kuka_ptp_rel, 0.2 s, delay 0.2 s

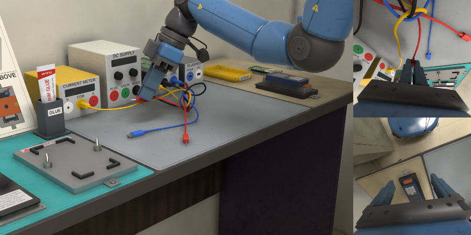R joints -19 9 106 0 -115 19, 453 -86 102, 0 0 -100, 0 100 0, 94. L joints 7 11 94 -25 -91 58, 534 368 76, 16 44 -88, -94 35 1, 11. Torso joints 792. Base. Camera -398 921 400, 78 -53 -33, -56 -83 0

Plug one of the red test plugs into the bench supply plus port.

L: PTP_REL {A1 2.47, A2 1.69, A3 -2.21, A4 8.03, A5 4.86, A6 -18.12}
L: GRIP(0.0)
